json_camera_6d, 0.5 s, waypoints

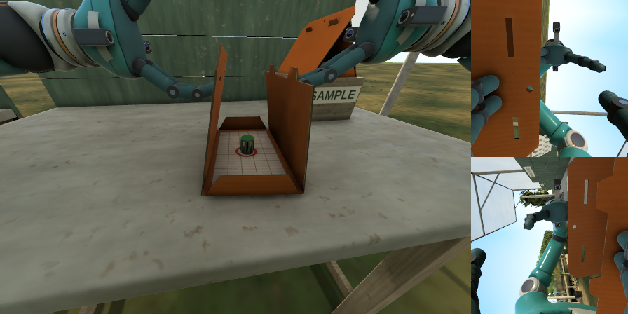R 83 -171 199, -100 0 -2, -1 85 52, 126, tips 0 -75 145, 12 76 146, -12 75 146. L -41 -153 207, 100 -1 1, 0 -85 -53, 100, tips 0 59 145, 12 -58 146, -12 -58 147. Base. Head 0 32. Camera 967, 0 -85 -52
{"right": {"position": [0.083, -0.171, 0.199], "rotation": [-0.019, -0.521, 0.853, -0.008, 0.853, 0.521], "gripper": 0.126, "thumb": [0.000, -0.075, 0.145], "index": [0.012, 0.076, 0.146], "middle": [-0.012, 0.075, 0.146]}, "left": {"position": [-0.041, -0.153, 0.207], "rotation": [-0.015, -0.528, 0.849, 0.000, -0.849, -0.528], "gripper": 0.100, "thumb": [0.000, 0.059, 0.145], "index": [0.012, -0.058, 0.146], "middle": [-0.012, -0.058, 0.147]}, "base": [0.000, 0.000, 0.000], "head": [-0.001, 0.550]}

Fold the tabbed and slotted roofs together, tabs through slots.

{"right": {"position": [0.062, -0.169, 0.200], "rotation": [-0.019, -0.520, 0.854, -0.009, 0.854, 0.520], "gripper": 0.126, "thumb": [0.000, -0.076, 0.145], "index": [0.012, 0.073, 0.147], "middle": [-0.012, 0.073, 0.146]}, "left": {"position": [-0.023, -0.145, 0.212], "rotation": [-0.016, -0.527, 0.850, -0.001, -0.850, -0.527], "gripper": 0.100, "thumb": [0.000, 0.059, 0.145], "index": [0.012, -0.058, 0.146], "middle": [-0.012, -0.059, 0.146]}, "base": [0.000, 0.000, 0.000], "head": [-0.001, 0.550]}
